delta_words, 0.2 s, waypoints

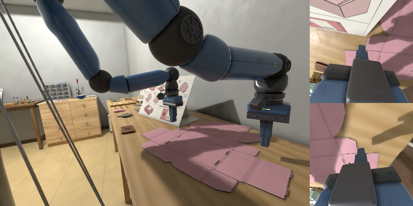R 326 216 397, 0 100 0, 72 0 -69, 0. L 80 214 681, 0 100 0, 59 0 -81, 0. Base. Camera 264, -1 18 98, 100 7 0

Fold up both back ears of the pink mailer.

R right 2 down 31 away 2 cw 1 L right 3 down 32 cw 1 open 1 B500500500
